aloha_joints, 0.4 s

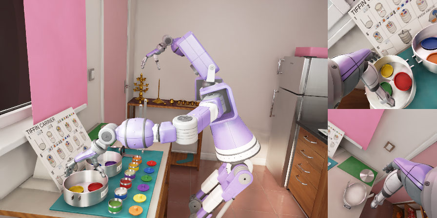R joints 19 123 33 89 115 -77 17, 464 -370 480, 0 0 -100, 100 0 0, 96, tips 15 -12 123, 21 106 124, 4 106 125, -13 107 122. L joints 93 69 -75 71 83 -47 2, 580 483 95, -1 0 -100, -100 0 1, 96, tips 15 25 116, 21 -118 116, 3 -119 117, -13 -119 113. Torso joints 444. Base. Camera 199 1354 623, 9 -97 -24, -99 -10 6
[1.631, 1.205, -1.301, 1.238, 1.451, -0.827, 0.033, 1.00, 0.015, 0.025, 0.116, 0.021, -0.118, 0.116, 0.003, -0.119, 0.117, -0.013, -0.119, 0.113, 0.324, 2.154, 0.580, 1.558, 2.001, -1.337, 0.303, 1.00, 0.015, -0.012, 0.123, 0.021, 0.106, 0.124, 0.004, 0.106, 0.125, -0.013, 0.107, 0.122, 0.444, 0.000, 0.000, 0.000]

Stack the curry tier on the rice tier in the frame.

[1.606, 1.174, -1.368, 1.185, 1.487, -0.742, 0.010, 0.99, 0.015, 0.025, 0.115, 0.021, -0.119, 0.116, 0.004, -0.120, 0.117, -0.013, -0.119, 0.114, 0.327, 2.155, 0.581, 1.555, 2.002, -1.340, 0.302, 1.00, 0.015, -0.012, 0.123, 0.021, 0.106, 0.124, 0.004, 0.106, 0.125, -0.013, 0.107, 0.122, 0.443, 0.000, 0.000, 0.000]
